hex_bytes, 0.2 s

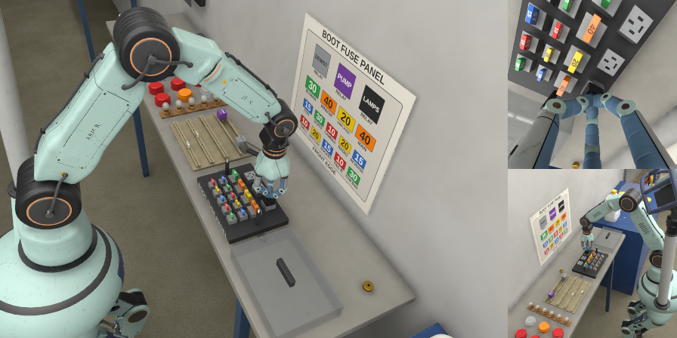R 98 796 748, 2 100 1, 90 -2 44, 0, tips 0 -5 144, 4 3 145, -5 3 145. Base. Camera 1753, 5 69 72, 100 -7 0

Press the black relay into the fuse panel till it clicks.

8048017B78008008009D08007D283C82481A8637DA819864800800800
